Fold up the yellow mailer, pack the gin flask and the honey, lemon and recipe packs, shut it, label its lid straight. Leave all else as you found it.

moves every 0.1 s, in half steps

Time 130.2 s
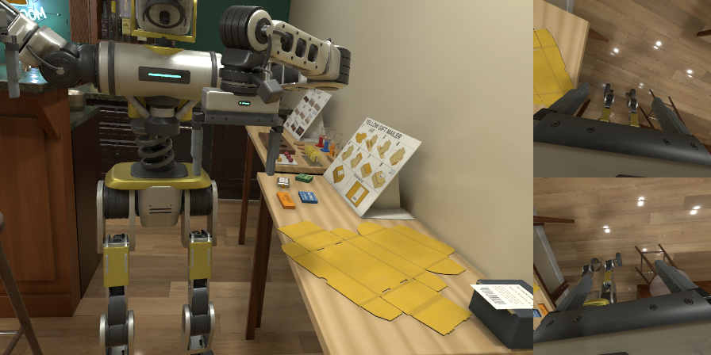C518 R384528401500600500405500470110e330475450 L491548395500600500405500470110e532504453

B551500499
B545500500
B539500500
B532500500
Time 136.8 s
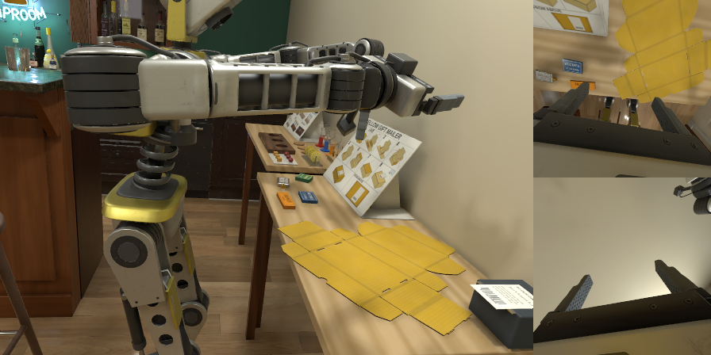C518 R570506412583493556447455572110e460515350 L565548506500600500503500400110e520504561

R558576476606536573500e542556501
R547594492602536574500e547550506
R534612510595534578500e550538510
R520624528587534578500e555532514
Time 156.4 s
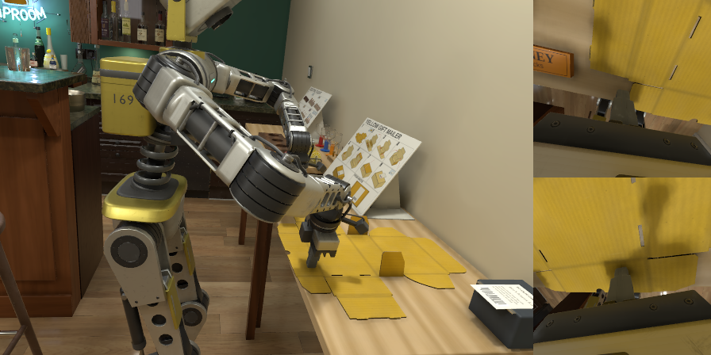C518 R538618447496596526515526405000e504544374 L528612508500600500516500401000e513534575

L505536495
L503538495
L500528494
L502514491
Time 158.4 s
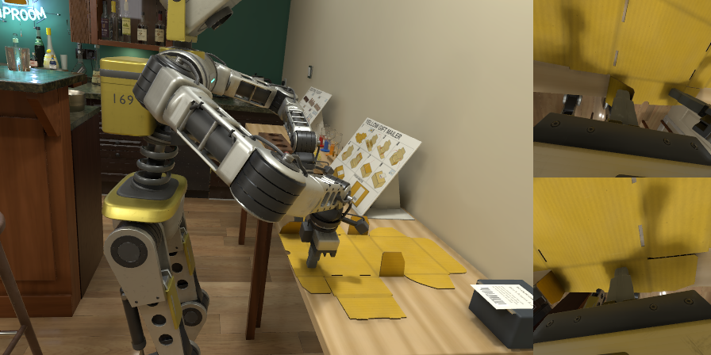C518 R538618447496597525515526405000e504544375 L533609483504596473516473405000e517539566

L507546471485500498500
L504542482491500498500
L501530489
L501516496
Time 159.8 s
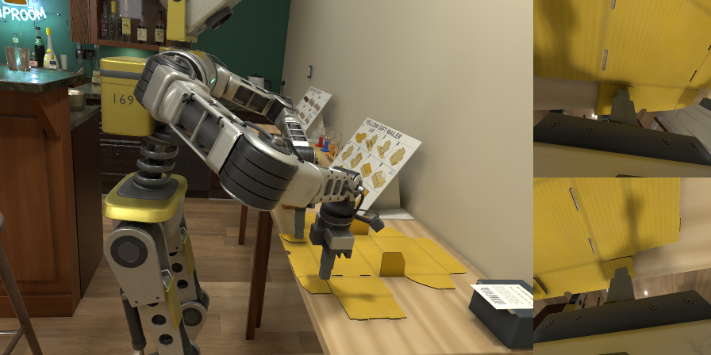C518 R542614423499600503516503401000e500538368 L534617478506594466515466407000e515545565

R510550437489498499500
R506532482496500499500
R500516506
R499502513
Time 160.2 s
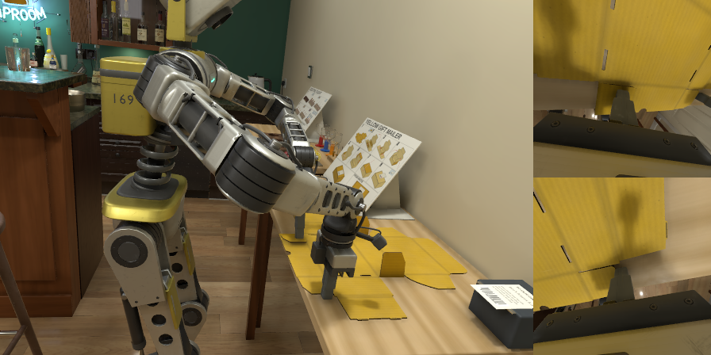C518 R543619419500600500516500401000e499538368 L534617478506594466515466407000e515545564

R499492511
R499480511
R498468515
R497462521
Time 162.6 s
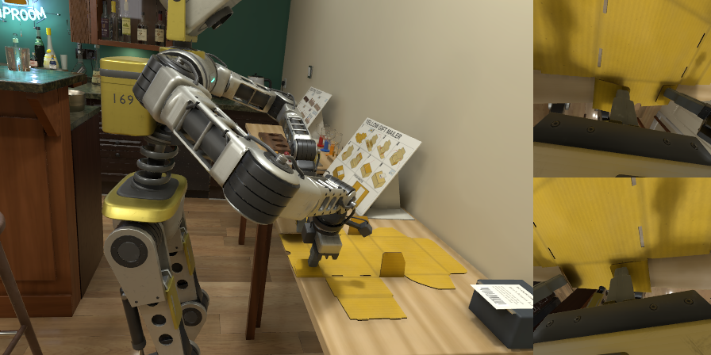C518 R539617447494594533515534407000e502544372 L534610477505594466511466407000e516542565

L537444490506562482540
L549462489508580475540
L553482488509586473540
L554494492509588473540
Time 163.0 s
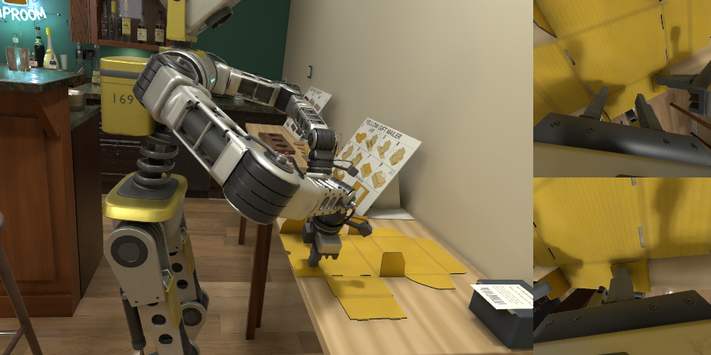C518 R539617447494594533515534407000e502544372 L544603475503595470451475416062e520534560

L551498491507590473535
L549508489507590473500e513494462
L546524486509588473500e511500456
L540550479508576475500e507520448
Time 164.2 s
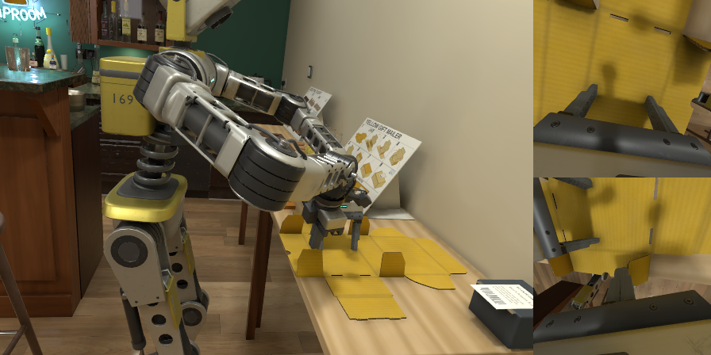C518 R538604447497597526542525412015e504539372 L558618469504596474401500484083e522541543

R497462482477424469540e516464504
R497472480475420467540
R498474478475420467540
R498476476477420467517
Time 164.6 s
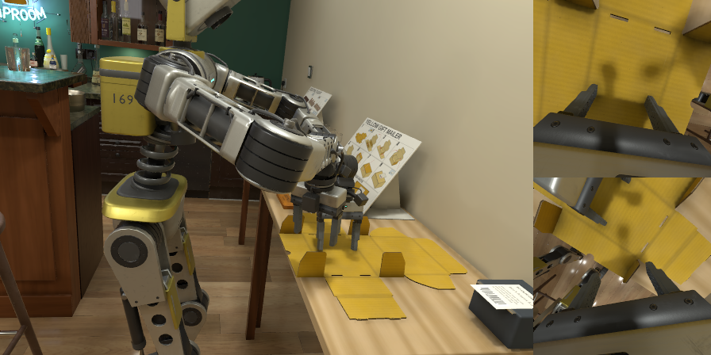C518 R537598443509599511583499444080e505533371 L558618469504596474401500484083e522541543

R495480474477420467500 L498520501
R495492472475420467500
R497506472477424469500
R499530482484446479500
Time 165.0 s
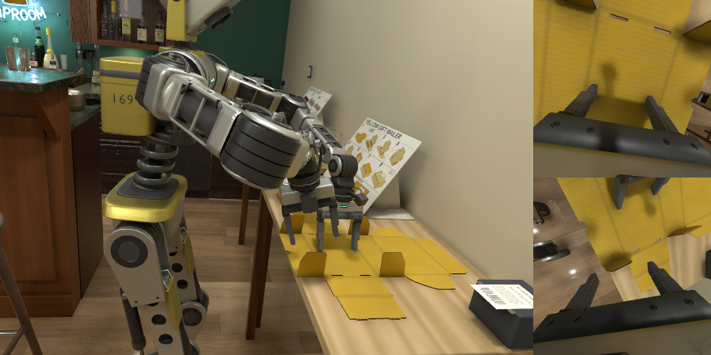C518 R536596437531595505595469507086e500530367 L558618469504596474401500484083e522541543

R502548493491472488500
R506548500497488495500
R504536501
R502520499
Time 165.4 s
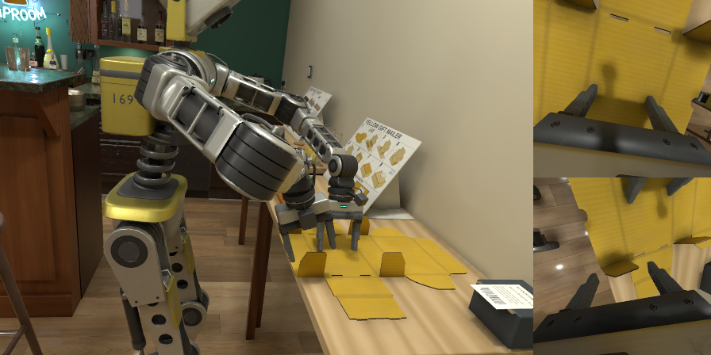C518 R536605437534594506593466516086e500534367 L558618469504596474401500484083e522541543

hold
hold
R507516496e505496503 L498530501
R511528495501502502500e506504507 L498540501
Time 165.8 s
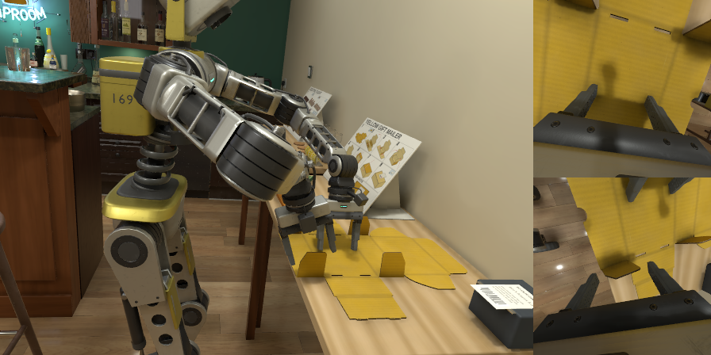C518 R537607437534594505593466515086e500534367 L558618469504596474401500484083e522541543

R514526498 L498542501
R516516500
R517508502500500500500
R517502502
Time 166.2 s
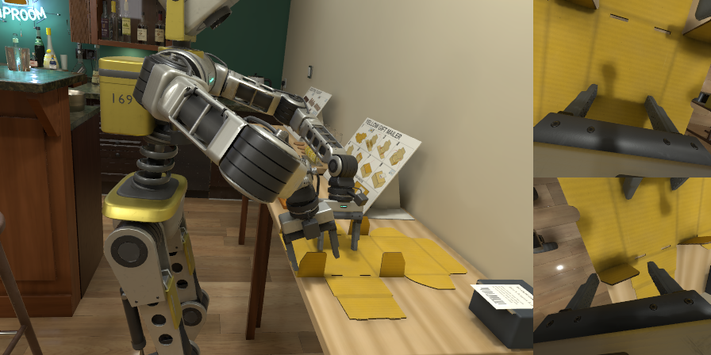C518 R539610437534594505593466515086e501535368 L558618469504596474401500484083e522541542

R515496500
R515490500
R516486500
R521484501
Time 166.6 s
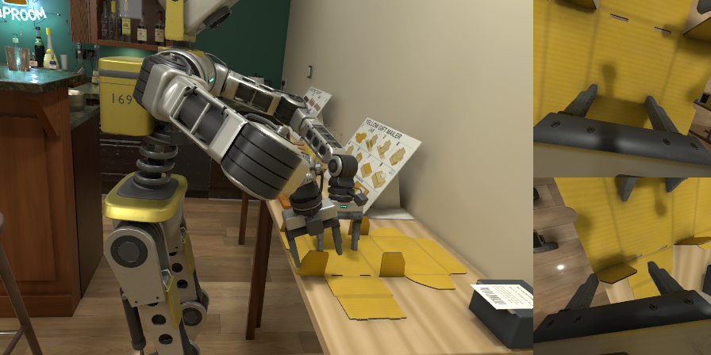C518 R540607437533594505593467515087e502534369 L558618469504596474401500484083e522541542

R523482502
R528482503
R533482501
R538482502
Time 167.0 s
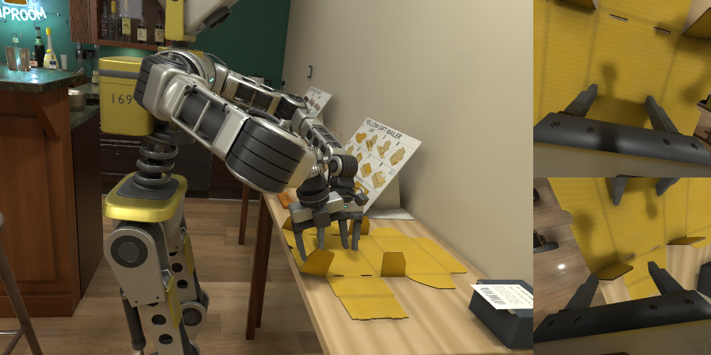C518 R544603437532595505593468515087e503532369 L558618469505596474401500483083e522541542

R540484504
R545486505
R551490505
R553498505
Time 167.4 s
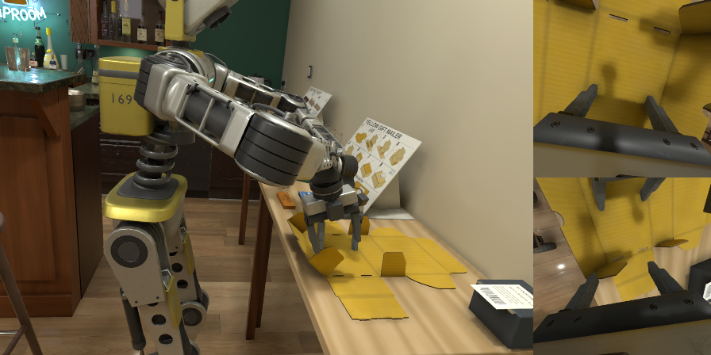C518 R550599439532595505594468515087e506531371 L558618469505596473401500483083e522541542

R551506505
R549512506
R547514504
R540516502
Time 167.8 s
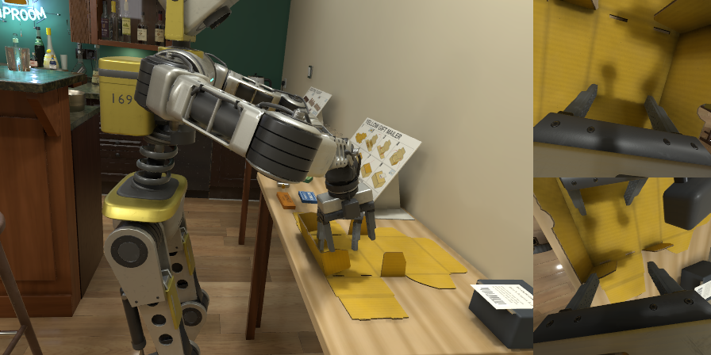C518 R559598440532595505593468515086e509530375 L558618469505596473401500483083e522541542

R531520500
R520522499
R514526498e503504505
R510530497
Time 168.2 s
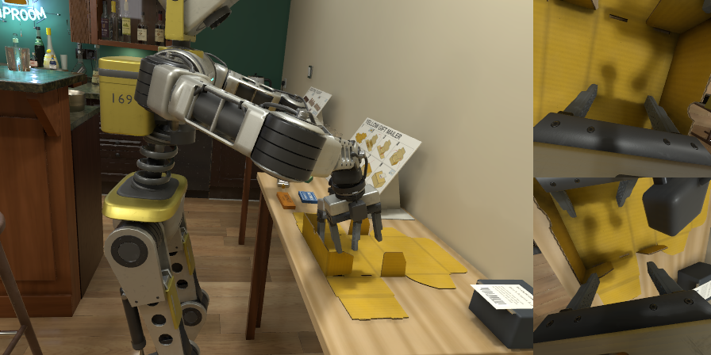C518 R563599441533594505593466515084e511530376 L558618469505596473401500483083e522541542

R505528497
hold
hold
L496516501502502501460
L498486501502502501460
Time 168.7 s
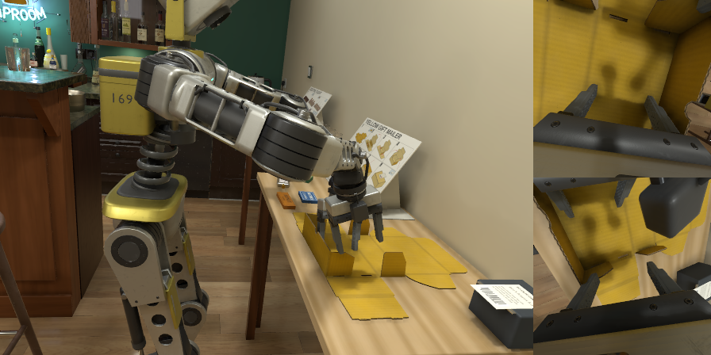C518 R563599441533594506593466515083e511530377 L558618469504596474401500484083e522541542

L499442498498500501460
L500400492493500498476e508448531
L486398485482500496500e504450545
R495524495 L466416474474500495500
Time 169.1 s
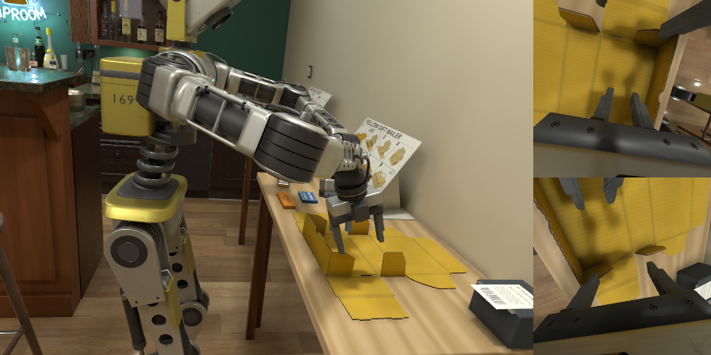C518 R564599441533594506593466515084e511530377 L557601468506595468401500484030e524533548

L438454463472498495500
L421494453479498497500
L443544447487500499500
L477576446
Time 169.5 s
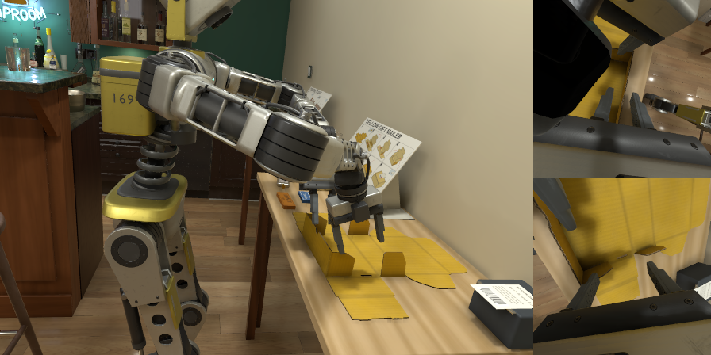C518 R564599441534594505593466515084e511530377 L544596460509589454402501483030e522535552

L499580457e500542446
L504558470500500500470
L504532484
hold
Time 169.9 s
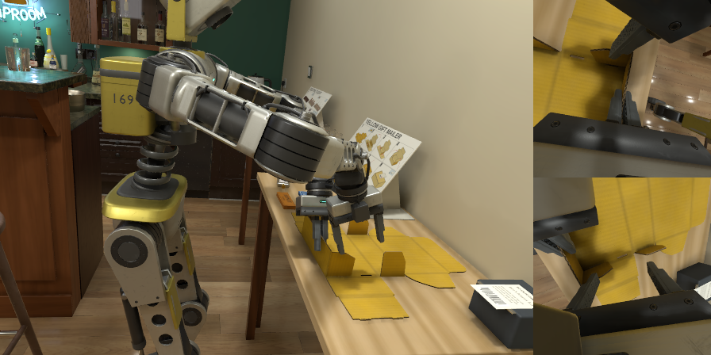C518 R564599441533594505593466515084e511530377 L543610452509588454402500483004e522542544

hold
R497520497500500500494
R501496496
R514474496499500502500
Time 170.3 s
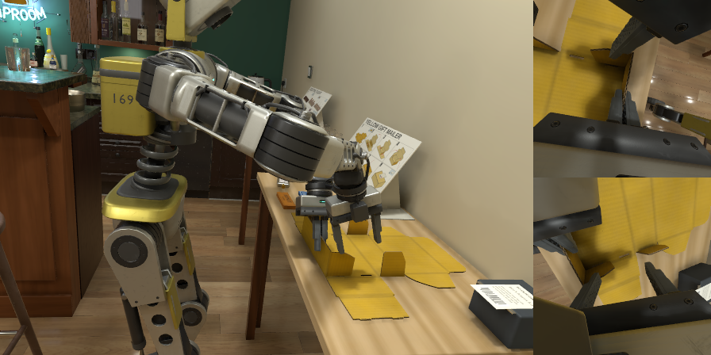C518 R563599441532595505593468515078e511530377 L543610452508588453402500482003e522542544

R547470504498500515500
R569484511494498533500
R574498515495498535500
R566506514496498530500
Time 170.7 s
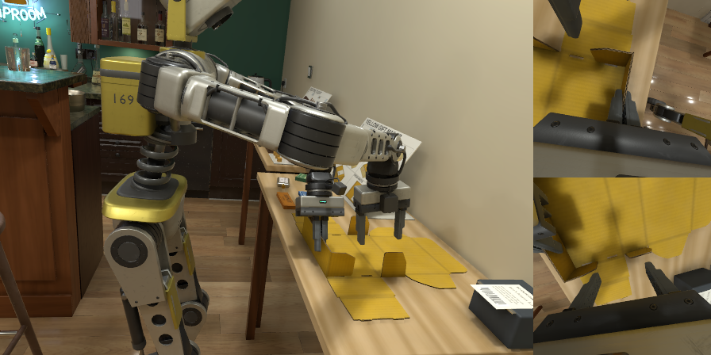C518 R576595442514599502598486517078e520528389 L543610451509588453402501482003e522542544

R561512511496500526500
R550526510497500519500
R535548505
R518558499
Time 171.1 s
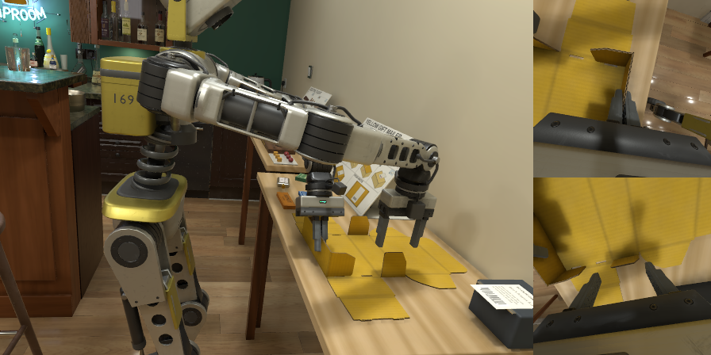C518 R586600445499600500598501518078e526532407 L543610451509588453402501482003e522542544

R507550496
R501532498
hold
R502506499
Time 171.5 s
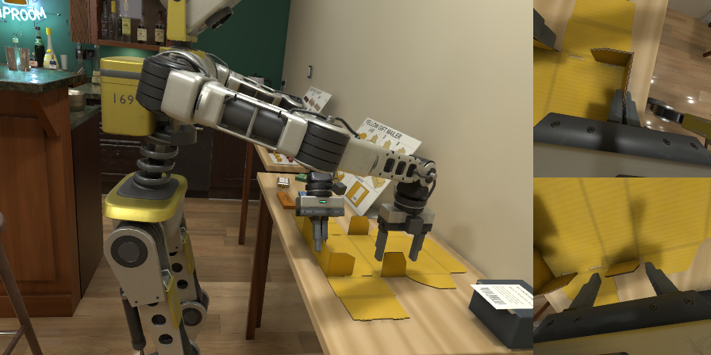C518 R587607444500600500598500517078e526536409 L543610451509588453402501482003e522542544

hold
R500502500
R500510500 L502508501
R502528499 L502514501
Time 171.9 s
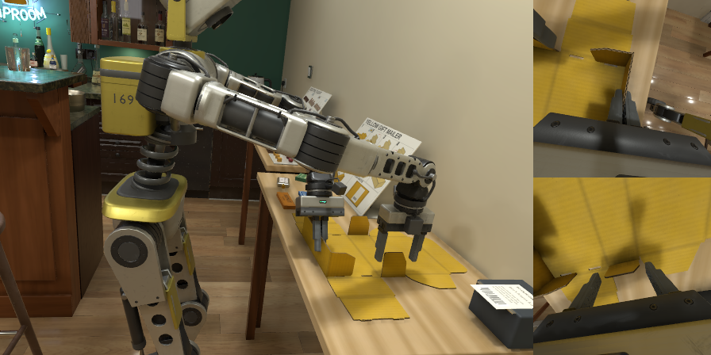C518 R587608444500600500598500517078e526536409 L543610451509588453402501482003e522542544

R500538500e502512514 L502516501
R495530497
R491514496
R486506495
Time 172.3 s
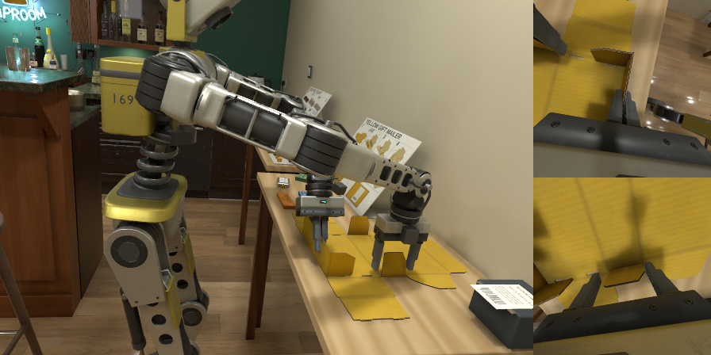C518 R585614444500600500599500517078e526538410 L543610451509588453402501483003e522542544

R486500495
R487494497499498502500
R486490495
R486488495
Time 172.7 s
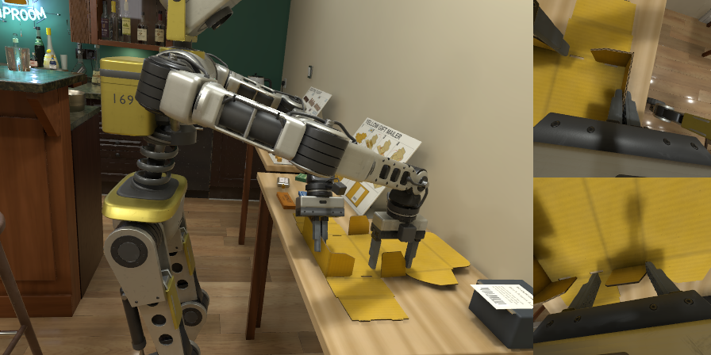C518 R584612444501600500598499518080e525537406 L543610451508588453401500483003e522542544

R482488496
R480486495
R476484496
R472486495
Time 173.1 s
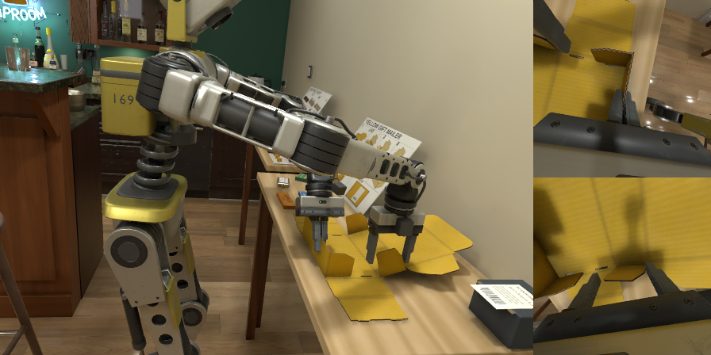C518 R581608443502600500598498518080e524535401 L543610451508588453401500484003e522542544

R470486496499500504492
R469488494
R465494493
R461498492
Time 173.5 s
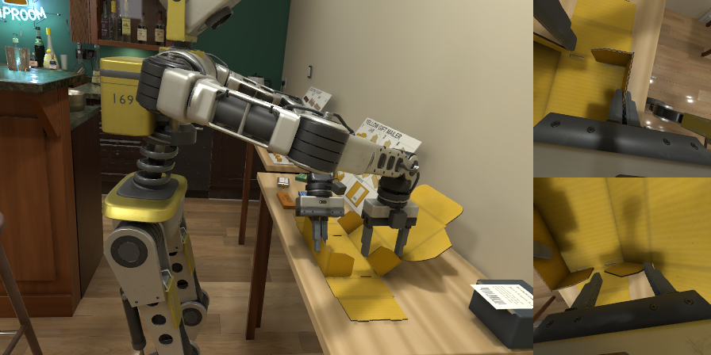C518 R577604443502600500598498518074e523532396 L543610451508588453401500484003e522542544

R458502490
R456508491500500506500
R454512491
R454516489e488498476 L505516505502498501500
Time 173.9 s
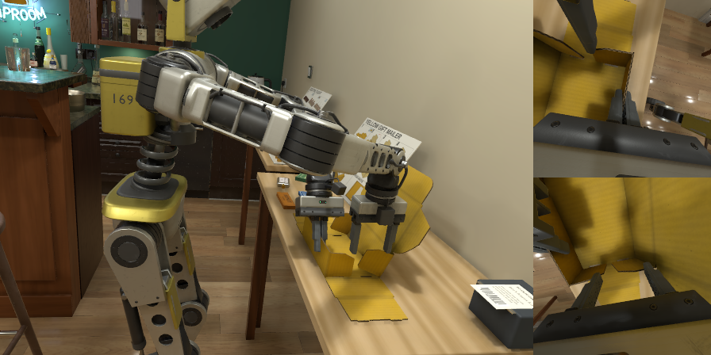C518 R570602441503600500598497518073e520531389 L543610451508588453401500484003e522542544

R460520490500500506493
R471524493
R480526495498500507487
R480530495 L505516505
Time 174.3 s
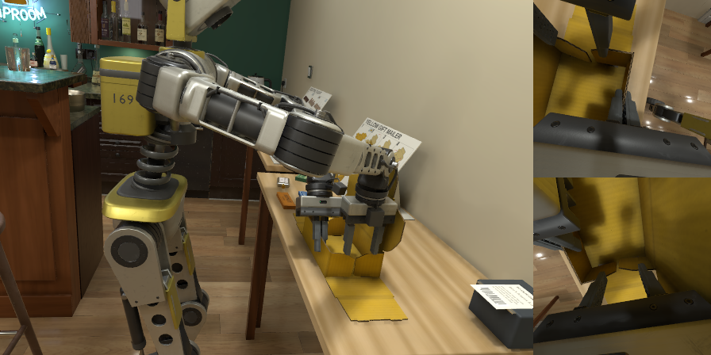C518 R564603440503600500598497518053e518531386 L543610451507588452401499484003e522542544

R486532495
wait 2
L502510501504500499500
L500504500504502499521
L500502500
